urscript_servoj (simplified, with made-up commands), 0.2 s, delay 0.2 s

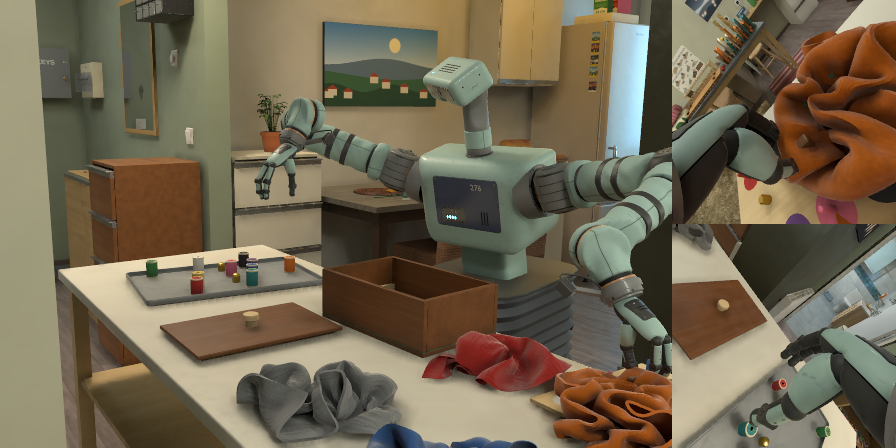R joints 112 86 -74 116 110 -92 86, 532 -236 241, 0 0 -100, 100 0 0, 67, tips 13 0 105, 18 79 105, 3 79 105. L joints 94 93 -100 86 90 -82 124, 526 593 45, 0 1 -100, -22 -98 0, 7, tips 12 -29 104, 17 -49 105, 3 -49 105. Torso joints 163. Base. Camera 1515 947 442, -69 -70 -17, -71 70 0
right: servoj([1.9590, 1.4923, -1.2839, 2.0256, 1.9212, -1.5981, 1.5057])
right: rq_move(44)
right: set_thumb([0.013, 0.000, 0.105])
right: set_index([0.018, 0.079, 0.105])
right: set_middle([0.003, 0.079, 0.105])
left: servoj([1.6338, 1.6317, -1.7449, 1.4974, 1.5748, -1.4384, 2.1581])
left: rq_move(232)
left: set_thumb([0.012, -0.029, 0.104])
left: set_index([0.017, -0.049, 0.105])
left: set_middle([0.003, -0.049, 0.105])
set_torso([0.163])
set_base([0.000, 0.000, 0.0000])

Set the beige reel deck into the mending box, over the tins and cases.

right: servoj([1.9578, 1.4923, -1.2841, 2.0249, 1.9201, -1.5968, 1.5047])
left: servoj([1.6408, 1.7574, -1.7319, 1.6272, 1.5690, -1.4658, 2.1650])
left: rq_move(255)
left: set_thumb([0.014, -0.042, 0.099])
left: set_index([0.017, -0.040, 0.102])
left: set_middle([0.003, -0.045, 0.103])
